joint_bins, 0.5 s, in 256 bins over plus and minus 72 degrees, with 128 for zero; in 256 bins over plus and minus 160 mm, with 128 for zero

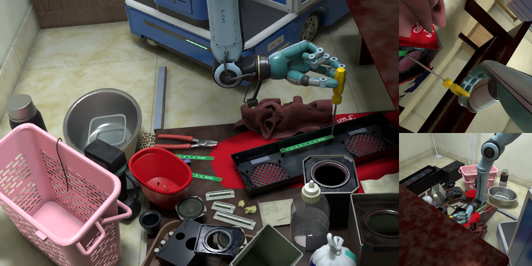R joints -54 84 47 46 -77 -89 -89, 381 595 223, -8 100 1, -100 -8 -3, 17, tips 18 39 148, 27 73 149, 7 73 149, -12 52 66, -26 49 61. Camera 1322 1165 1002, -50 -58 -65, -70 71 -10

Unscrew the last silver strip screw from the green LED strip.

112 123 139 136 180 120 118 4 128 128 128 128 128 128 128 128 128 128 128 128 128 128 128
